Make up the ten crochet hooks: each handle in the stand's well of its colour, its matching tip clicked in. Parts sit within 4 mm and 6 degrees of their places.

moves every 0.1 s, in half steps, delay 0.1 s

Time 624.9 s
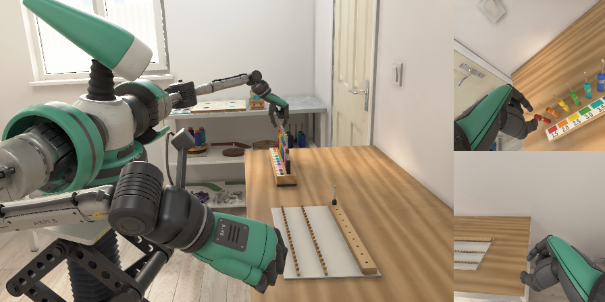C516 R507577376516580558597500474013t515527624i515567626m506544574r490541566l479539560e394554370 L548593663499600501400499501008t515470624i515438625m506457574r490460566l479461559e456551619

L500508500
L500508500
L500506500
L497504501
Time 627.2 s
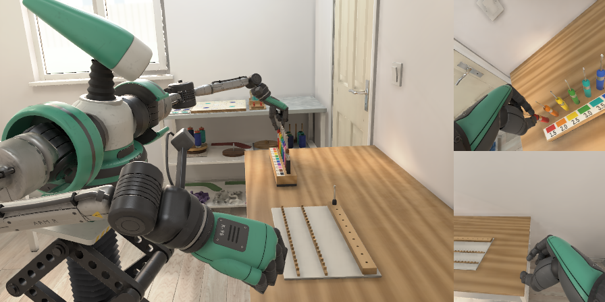C516 R507577376516580558597500474013t515527624i515567626m506544574r490541566l479539560e394554370 L548596663499600501400499501000t515463624i516447625m506456572r490460564l479461558e455551620

Ll500500499
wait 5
L499504502
L501508503
L499512502
L499514504t502493498m500500499r500500499
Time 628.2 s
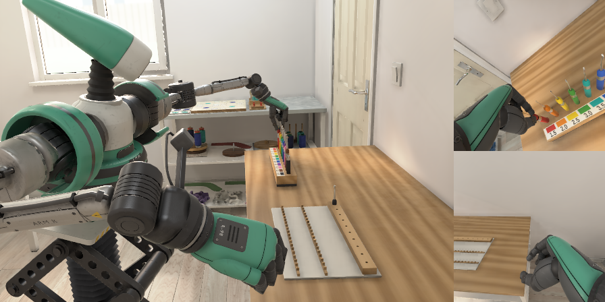C516 R507577376516580558597500474013t515527624i515567626m506544574r490541566l479539560e394554370 L548596663500600500400500501000t515463624i516447626m506456570r490459562l479460556e455551620

L499516504
L500520504
L500522504
L500522504
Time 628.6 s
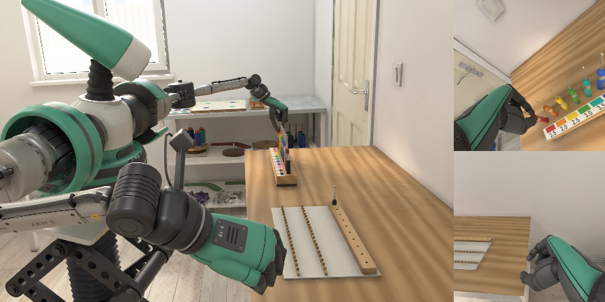C516 R507578376516580558597500474013t515527624i515567626m506544574r490541566l479539560e394554370 L548597663500600501400500501000t515463624i516447626m506456569r490459562l479460556e455551620

L500524504
L500526506
hold
hold
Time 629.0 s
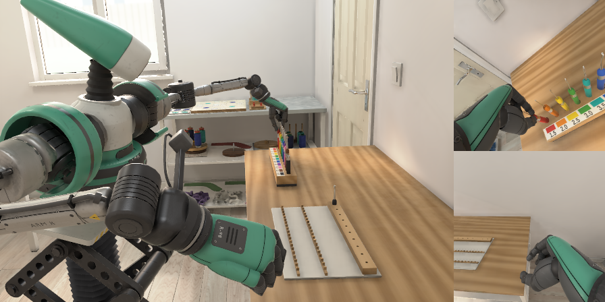C516 R507578375516580558597500474013t515527624i515567626m506544574r490541566l479539560e394554370 L548597663501600501400501501000t515463624i516447626m506456569r490459562l479460556e455551620

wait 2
L500524506500502504500
L501526509500502506500
L503526510500500506500
L501526509501500507500
